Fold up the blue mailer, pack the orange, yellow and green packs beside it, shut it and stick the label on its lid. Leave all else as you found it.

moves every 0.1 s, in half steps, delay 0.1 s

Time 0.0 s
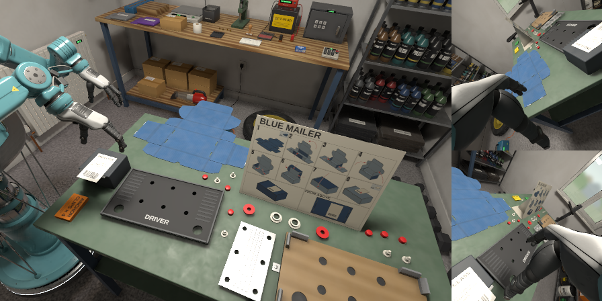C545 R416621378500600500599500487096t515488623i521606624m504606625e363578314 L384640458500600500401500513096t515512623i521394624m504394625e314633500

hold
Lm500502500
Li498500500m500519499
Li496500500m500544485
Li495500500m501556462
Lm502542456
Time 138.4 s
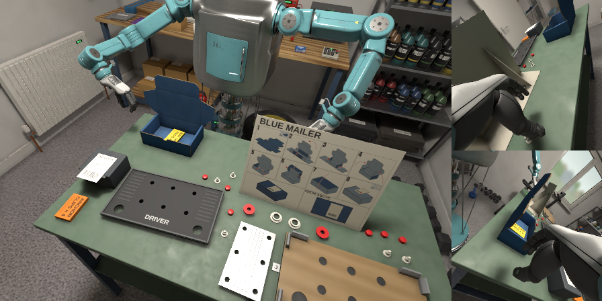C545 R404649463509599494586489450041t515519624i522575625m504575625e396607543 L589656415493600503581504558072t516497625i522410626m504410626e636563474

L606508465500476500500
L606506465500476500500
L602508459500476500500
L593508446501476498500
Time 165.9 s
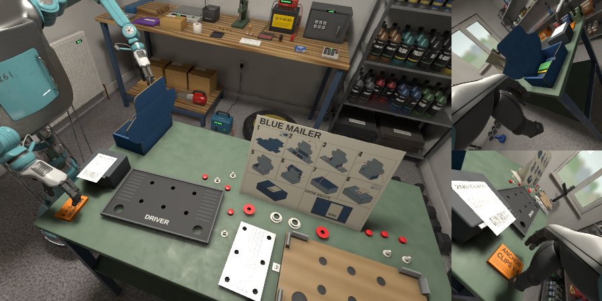C545 R382665358500599488597497474076t515501625i521592626m504592625e290635351 L412647517510598486442518580062t515492624i521415626m503415626e347561576

R499552502
R500528500
hold
hold
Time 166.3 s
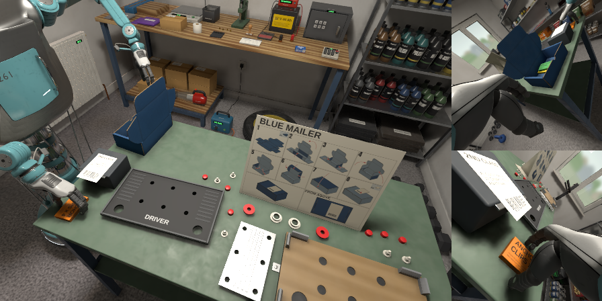C545 R383674358500599488597497474076t515501624i521592626m504592625e289636352 L411647517510598486442518580062t515492624i521415626m503415626e347561576

Rt501501500
Rt501503500i500498500m500497500
Rt501505500i500495500m500495500
hold
Rt500506500i500495500m500495500
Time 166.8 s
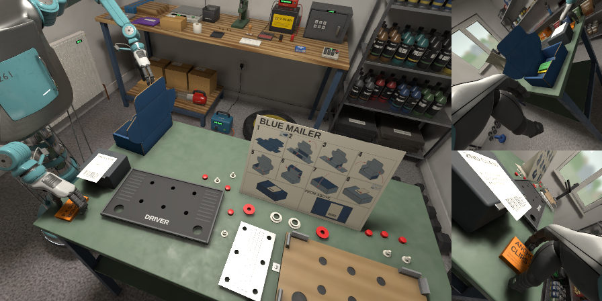C545 R382674358500599488597497474072t515501624i521588625m504588625e289636352 L411647517510598486442518580062t515492624i521415626m503415626e347561576

Rt500506500i500495500m500495500
Rt500507500i500495500m500495500
Rt501507501i500495500m500495500
Rt501507501i500495500m500495500
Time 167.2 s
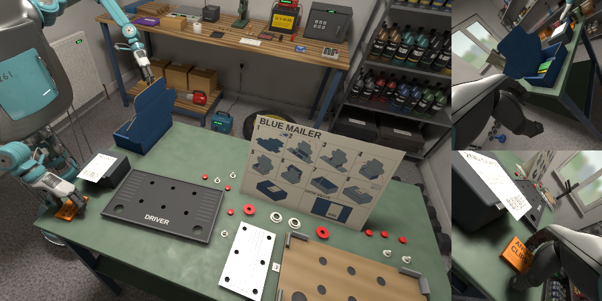C545 R382674358500599488597497474063t514504624i521582625m504582626e289636352 L411647517510598486442518580062t515492624i521415626m503415626e347561576

Ri500495500m500495500
Rt501505500i500495500m500495500
Rt501505500i500495500m500495500
Ri500495500m500495500
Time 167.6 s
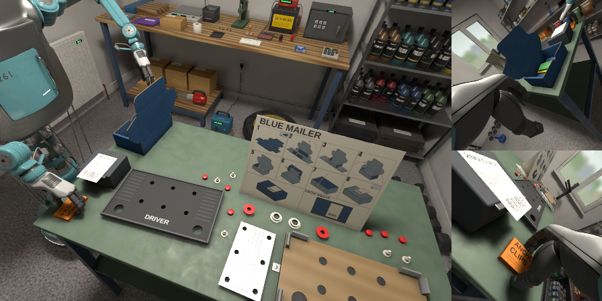C545 R382674358499599488597497474056t514505624i521576626m504576626e289636352 L411647517510598486442518580062t515492624i521415626m503415626e347561576

Rt501506500i500495500m500494500
Ri500495500m500494500
R500504500t501502500i500499500m500499500
Rt501506500i500497499m500499499
Rt501511500i500495499m500498499
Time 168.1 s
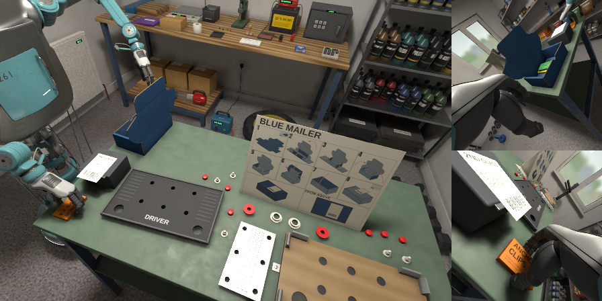C545 R383674358500599488597497474052t514505624i521573626m504572626e289636352 L411647517510598486442518580062t515492624i521415626m503415626e347561576

Rt501514500i500494499m500497499
Rt501513500
Rt502514500i499493499m500496499
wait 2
R500464500m500496499 L546492490500506500500t500505500i500494500m501494500
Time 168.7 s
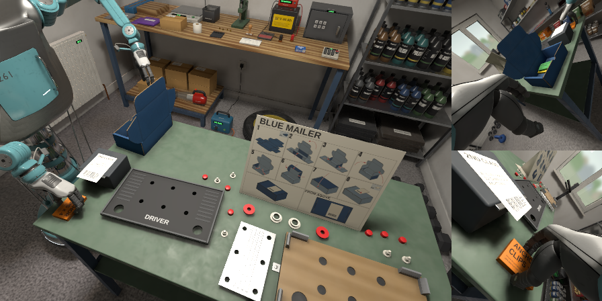C545 R383674358500599488597497474050t514506624i521571625m504572625e289636352 L411647517510598486442518580062t515492624i521415626m503415626e347561576

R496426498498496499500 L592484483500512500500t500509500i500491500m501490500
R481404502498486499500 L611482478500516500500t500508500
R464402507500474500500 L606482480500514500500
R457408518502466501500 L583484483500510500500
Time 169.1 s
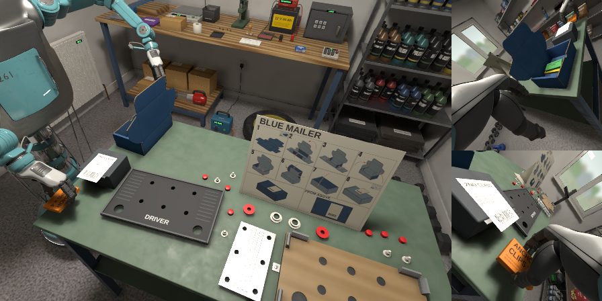C545 R379656359501599487599497484050t515507624i521572626m504572625e289632346 L432644513508598484451518585079t515500625i521407626m504406626e361571572

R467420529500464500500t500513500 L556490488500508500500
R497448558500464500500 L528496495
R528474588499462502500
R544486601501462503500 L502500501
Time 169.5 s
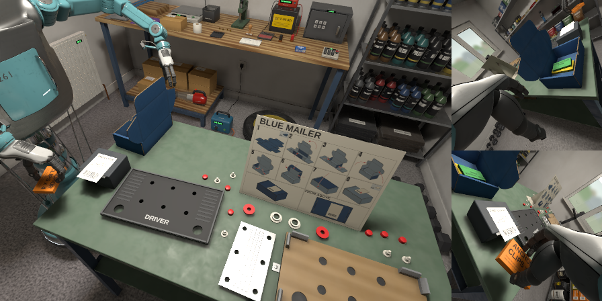C545 R377644370505599488599497511037t515515625i521567625m504569625e295629342 L440642511508598484454518587080t515501624i521406626m504406626e366576570

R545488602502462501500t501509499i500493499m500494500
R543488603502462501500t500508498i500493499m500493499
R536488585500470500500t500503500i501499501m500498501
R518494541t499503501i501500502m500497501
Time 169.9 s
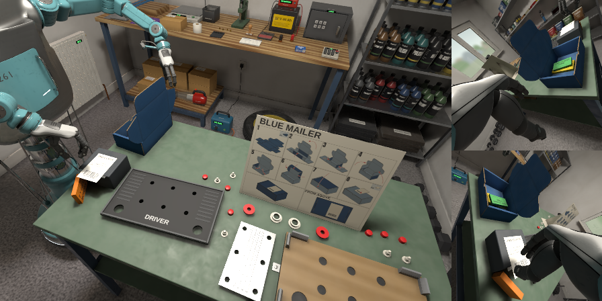C545 R386642391507599489593498536022t516525623i521560624m504563624e312631349 L440642511508598484454518587080t515501624i521406626m504406626e366576570

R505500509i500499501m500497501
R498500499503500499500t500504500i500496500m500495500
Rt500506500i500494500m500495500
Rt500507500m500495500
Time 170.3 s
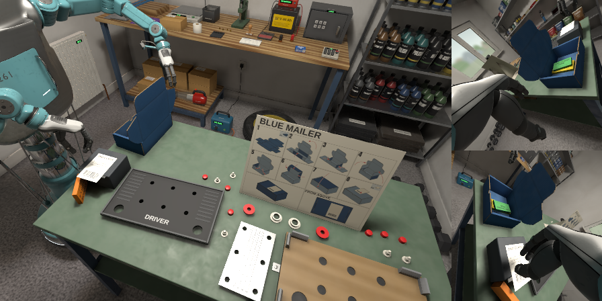C545 R387641392507599490593497537016t515527624i521558625m504559625e313632350 L440642511508598484454518587080t515501624i521406626m504406626e366576570

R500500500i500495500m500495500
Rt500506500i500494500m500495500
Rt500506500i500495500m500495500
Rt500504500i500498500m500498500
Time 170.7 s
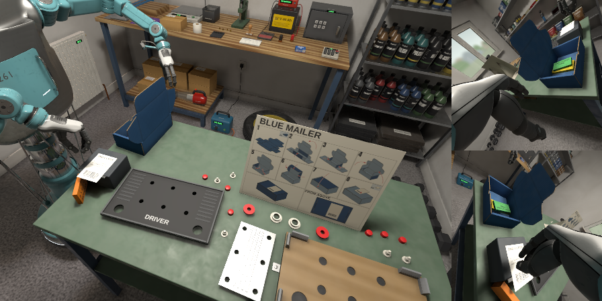C545 R387641392507599490593497537003t515535625i521552626m504553626e313632350 L440642511508598484454518587080t515501624i521406626m504406626e366576570

R508504477509502504500t500496500i500509499m500510500
R520510441523508508500t500489500i500512499m500515500
R521522417533510511500t500485500i500520500m500518500
R507534413536510512500m500512500
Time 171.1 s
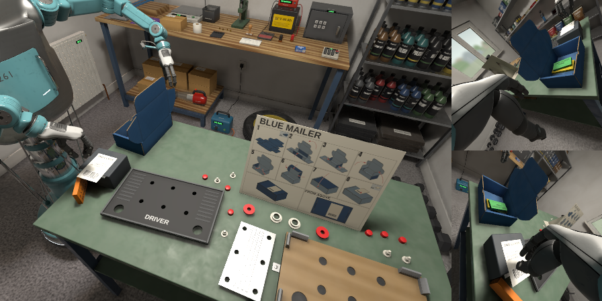C545 R390644383502600504594497533022t515527625i521563625m504566625e309630346 L440642511508598484454518587080t515501624i521406626m504406626e366576570

R495540416536512512500
R487544417536512512500i500503500
R486542425532510512500
R488534440524510509500
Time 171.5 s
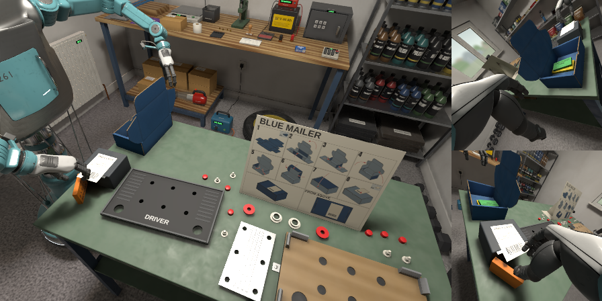C545 R387652366493595530597499525036t515521625i521572626m504572625e299628341 L440642511508598484454518587080t515501624i521406626m504406626e366576570

R493522464515506505500
R496510485
hold
hold
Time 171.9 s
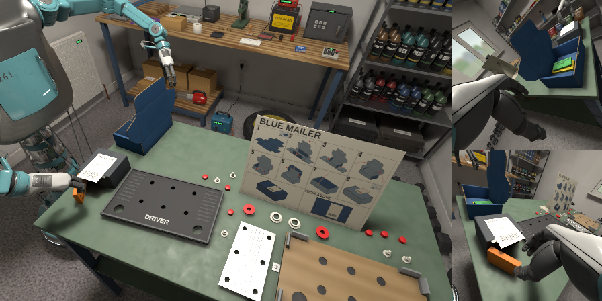C545 R386655362492593536598499522036t515521625i521572626m504572625e298628340 L440642511508598484454518587080t515501624i521406626m504406626e366576570

R499526511
R500550520
R498554523
R499542517500500500500
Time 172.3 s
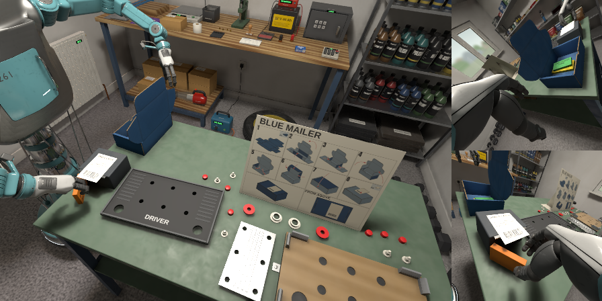C545 R386663365492593536598500522036t515521625i521572626m504572625e296630343 L440642511508598484454518587080t515501624i521406626m504406626e366576570

R497528512
R499514506
R501506503
hold
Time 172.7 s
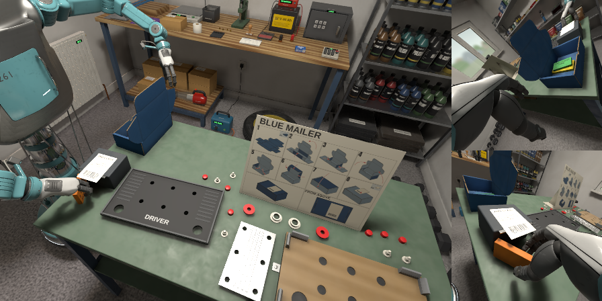C545 R386667367492593536598500522036t515521625i521572626m504572625e296631345 L440642511508598484454518587080t515501624i521406626m504406626e366576570

R500500500
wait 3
Rt500507500i500494500m500495500
hold
Ri500494500m500495500
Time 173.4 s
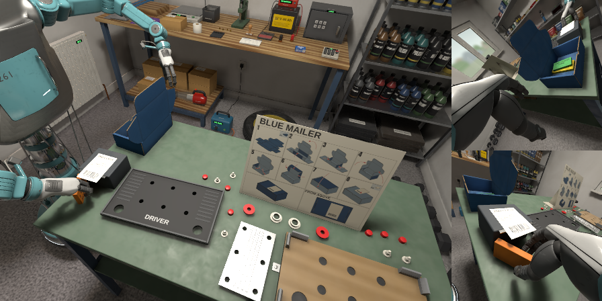C545 R386667367492593536598500522028t515525625i521568626m504569626e296631345 L440642511508598484454518587080t515501624i521406626m504406626e366576570

Rt500506500i500494500m500494500
Rt500505500i500494500m500495500
Rt500505500i500494500m500494500
Rt500505500i500494500m500494500
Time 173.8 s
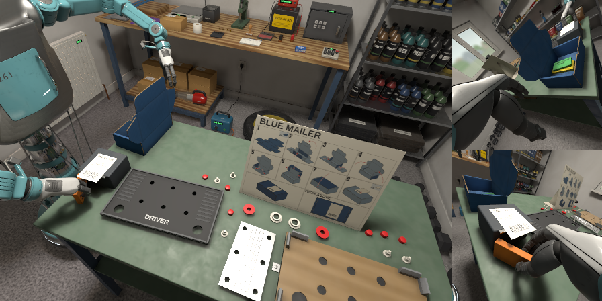C545 R386667367492593536598500522015t515531625i521562626m504563626e296631345 L440642511508598484454518587080t515501624i521406626m504406626e366576570

Rt500505500i500494500m500494500
Rt500501500m500494500
Rt500504499i500497499m500499499
Rt500508497i499495498m500499498
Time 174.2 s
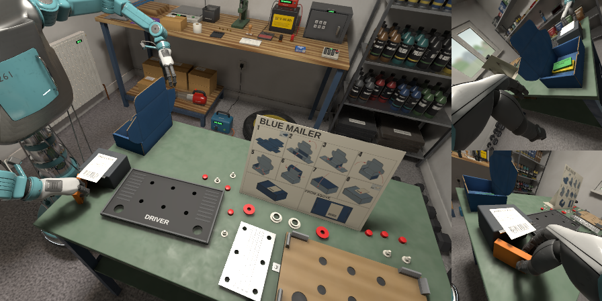C545 R386667367492593536598500522011t515532625i521558626m504558626e296631345 L440642511508598484454518587080t515501624i521406626m504406626e366576570

Rt501513496i499494497m500498498
Rt501513496i499493497
Ri500492497m500496498
hold
hold
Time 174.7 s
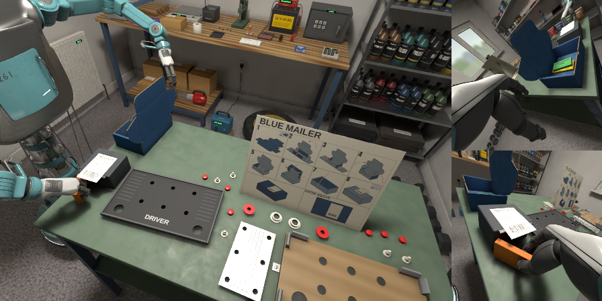C545 R386667367492593536598500522009t515534624i521558626m504559625e296631345 L440642511508598484454518587080t515501624i521406626m504406626e366576570

R499494478e502498496
R495488454
R489484438
R482476439
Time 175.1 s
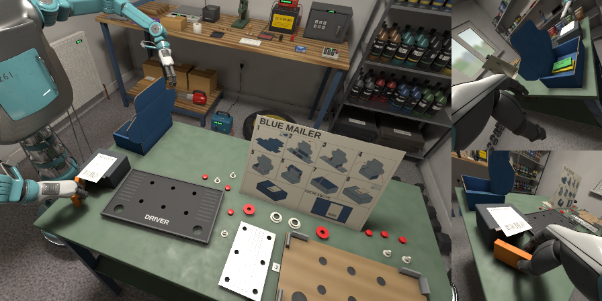C545 R385665360492593536598500522009t515534624i522558626m504559625e295630342 L440642511508598484454518587080t515501624i521406626m504406626e366576570

R476454460
R474438486
R483454499
R494480499
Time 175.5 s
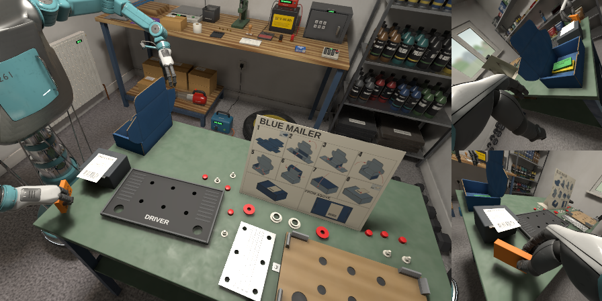C545 R381656353492593536598499522009t515534624i522558626m504559625e292625337 L440642511508598484454518587080t515501624i521406626m504406626e366576570

R500496500
hold
hold
hold
Re494480480
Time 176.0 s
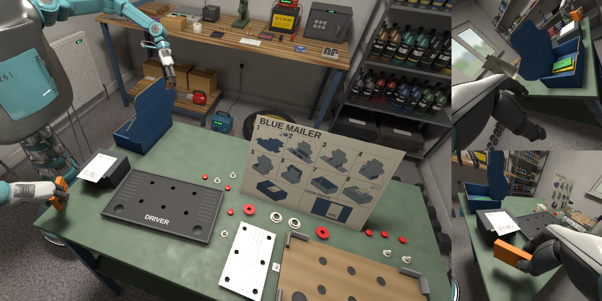C545 R380655353492593536598500522009t515534624i522558626m504559625e292625337 L440642511508598484454518587080t515501624i521406626m504406626e366576570

Re488456459
Re488444450
R500498500e492442455
Re495444458
